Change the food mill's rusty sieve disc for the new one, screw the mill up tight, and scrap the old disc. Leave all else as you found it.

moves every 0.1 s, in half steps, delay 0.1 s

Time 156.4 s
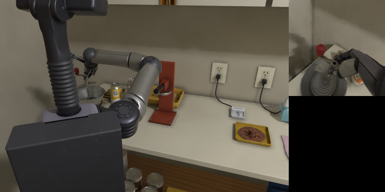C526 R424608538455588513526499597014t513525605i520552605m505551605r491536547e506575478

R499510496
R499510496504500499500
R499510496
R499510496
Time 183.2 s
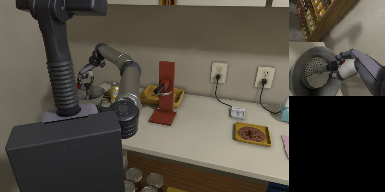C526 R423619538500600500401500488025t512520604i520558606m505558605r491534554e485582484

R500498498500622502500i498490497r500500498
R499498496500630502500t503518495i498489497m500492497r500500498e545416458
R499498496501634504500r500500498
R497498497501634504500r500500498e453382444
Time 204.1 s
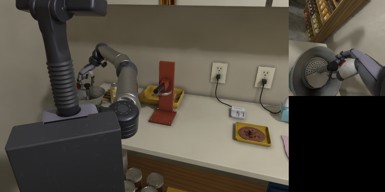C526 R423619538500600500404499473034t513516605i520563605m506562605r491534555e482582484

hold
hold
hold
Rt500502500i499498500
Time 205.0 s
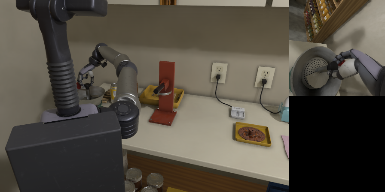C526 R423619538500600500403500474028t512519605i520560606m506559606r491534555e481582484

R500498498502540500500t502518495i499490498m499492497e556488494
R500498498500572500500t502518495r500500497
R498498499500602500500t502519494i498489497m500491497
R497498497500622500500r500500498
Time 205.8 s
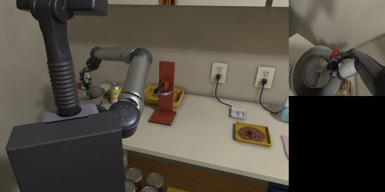C526 R423619538501600500424501565025t512521605i520558605m505558605r491534550e497566477

R501498498502644501500
R502498500502652500500
R504498501504658499500i499489497m500489496r500501498
R502496500504658499500e347516474
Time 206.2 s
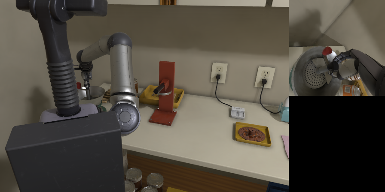C526 R423619538500600499481501598024t512522604i520558606m505559605r491535549e478549466

R502498500503658497500
R501498498502652500500
R500498498502642500500m499492497r500501500
R499498496500618500500
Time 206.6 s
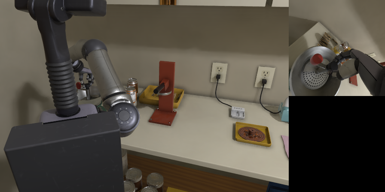C526 R423619539500600500570500572025t514519605i520557605m506557605r491536547e455554463

R499498494500576500500
R500498494500540500500
hold
hold
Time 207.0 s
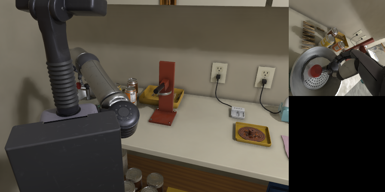C526 R423619539500600500593500538025t513520604i520557605m505557605r491537547e446568468

hold
hold
R501498496498498500500t501514497i499494499m500495499
R499498496498494500500t500502500i500499500m500499500
R499498496498486500500t500499500i500501500m500501500
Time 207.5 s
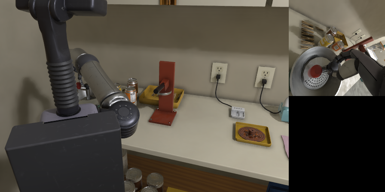C526 R423619538500600500593500536025t513520605i520558606m505558605r491537547e446569468

R499498496500472500500t500498500i500502500m500502500e518464491
R499498496500440500500t500497500i500503500m500503500
R499498496500404500500t500497500i500503500m500504500
R501498496500372500500m500502500r500499501e586396466
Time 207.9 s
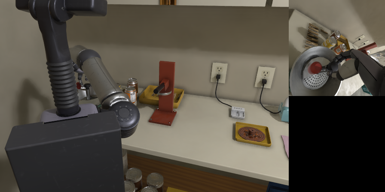C526 R423619539500600500585500553031t513517605i520561606m505561605r491537547e448564467

R500498494500352500500t499499500m500501500r500499504
R498498492500342500500r500499504
R496498493499340502500r500499504e652468516
R496498493499344502500r500499504e664510540
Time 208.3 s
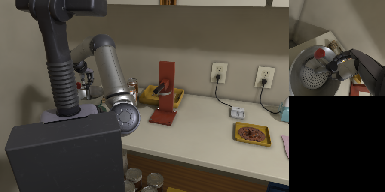C526 R424619539501600500533500594034t513515605i520562606m505562605r491535550e463550462

R497498495500350502500t500501500r500499504e672558560
R500496498503356503500
R502496501503360503500
R505494505503362503500
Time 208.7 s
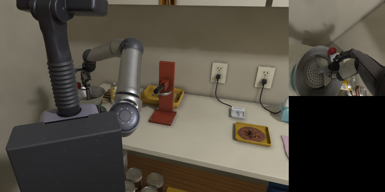C526 R422619537501600499443502582034t513516605i520563606m505563606r491534555e488555470

R505496505502360501500
R505498503500358502500
R502500501500360502500
R500500498499374504500
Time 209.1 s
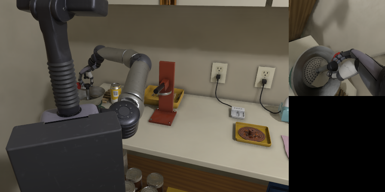C526 R423619538502600500402502521034t513516605i520563606m505562606r491534555e496573480

R497500497499410504500
hold
hold
hold
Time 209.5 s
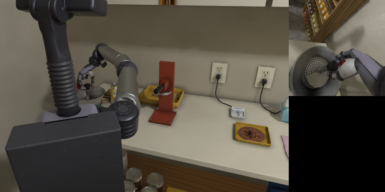C526 R423619539500600500403500475034t513516605i520563606m505562606r491534555e482582484

hold
R499498496
hold
hold
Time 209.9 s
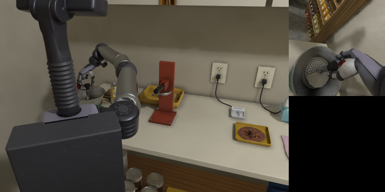C526 R423619538500600500404500472034t513516605i520563606m505562606r491534555e481582484

hold
Rt500506500i500493500m500495500
R497498497500502500500
R497498497500506500500t500506500i499493500m500494500
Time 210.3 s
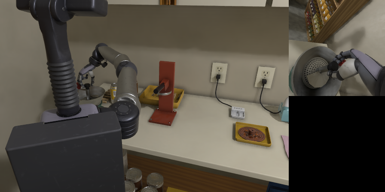C526 R423619538500600500404500473031t513517605i520561606m505561606r491534555e481582484

R500498498500512500500t500504499i499496499m500498499
R500498498500524500500t501512497i499494498m500495498r500500499
R500498498502542500500t502519494i499490497m500492496r500500498e556486494
R500498498502572500500t502521494i498489497m500490497
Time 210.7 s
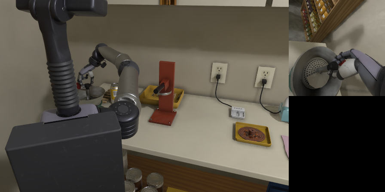C526 R423619538500600500402500478026t512520605i520557606m505559606r491534555e483581484

R500496498502602500500i498489497m499490497r500500498
R500498498500622502500t502519494r500500498
R500498498500630502500r500500498
R500498498501634504500r500500498e495392448
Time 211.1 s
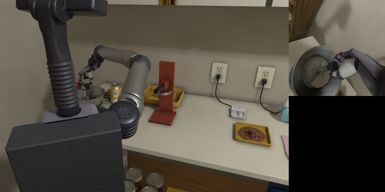C526 R423619538502600500406502534024t513521604i520557606m505559605r491534552e495574480

R500498498500634502500
R500498498502638501500r500500498
R501498498502644501500e368402434
R504498499502652500500r500501498
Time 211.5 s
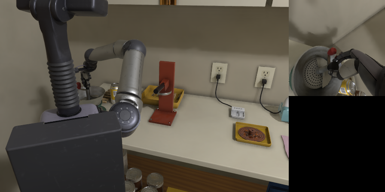C526 R423619538501600499452502588024t512521604i520557606m505559605r491534550e490557472

R504496499504656499500
R504496499504658499500e350512476
R504496499503660497500m500490496r500501499
R503498497501654498500
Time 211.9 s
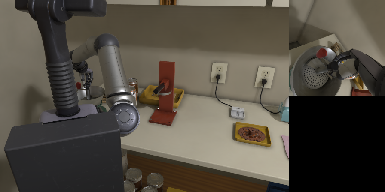C526 R423619538500600499534501594024t514521604i520557606m505558605r491535548e467549464

R501498496501642498500
R500498494500618500500t500521494i499491498m500494498
R500498492500578500500
hold
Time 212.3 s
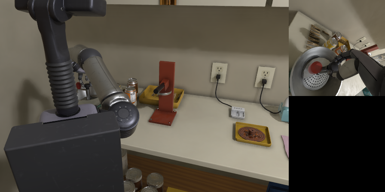C526 R423619539500600500589500546024t512519604i520555606m505557605r491536547e449564467

hold
hold
hold
hold
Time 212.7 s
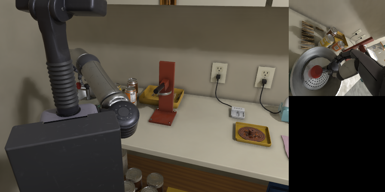C526 R423619539500600501593500535024t512520604i521556606m505558605r491536547e446570468

R501498496500500500500
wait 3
R500498494498498500500t502515496i499494498m500494498
R500498492496494501500t501504499i500498499m500498499
R500498492496486501500t500499500i500501500m500501500
R498498492498474500500t500498500i500502500m500502500
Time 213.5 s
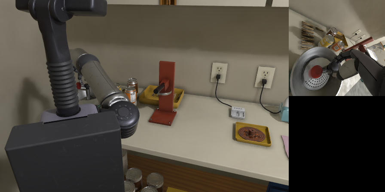C526 R423619539500600501593499536025t512519604i521556606m506558605r491536547e446569468

R499498494498448500500t499497500i500503500m500504500
R499498494498418500500t499496500i500505500m500505500
R499498496498386500500i499506500m500503500r500499504e574404467
R499498496498362500500t500499500i499503500r500498505
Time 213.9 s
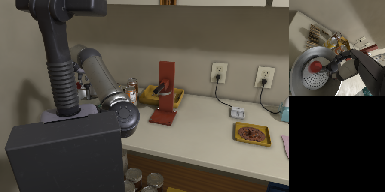C526 R423619539500600500582500557033t512516604i521560606m506562605r491536547e450561465

R499498494498346500500t500501500r500498506
R498498492500340502500r500499504e646456507
R496498491500340502500r500500503e664496531
R494498493500344502500e675546556
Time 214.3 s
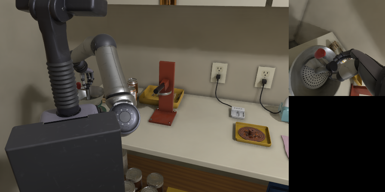C526 R424619538501600499518501598036t512515604i520563606m506563605r491534554e467549463

R497498497502362501500e656576562
R502496501503388503500
R505494505503426503500m500499500
hold
